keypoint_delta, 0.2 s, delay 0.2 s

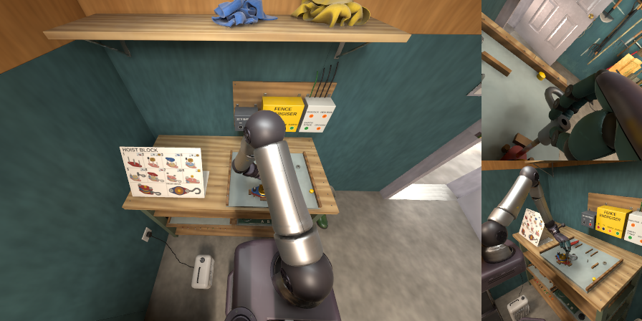R 176 734 446, 34 94 -5, 94 -34 -2, 10, tips 15 39 122, 25 59 125, 7 67 128, -10 43 56, -22 42 51. Base. Camera 864, 0 78 63, 100 0 0

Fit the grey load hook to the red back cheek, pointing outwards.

R495504500518495503499500502t501514494i499495498m499486495r500500500l501500500 B500500500
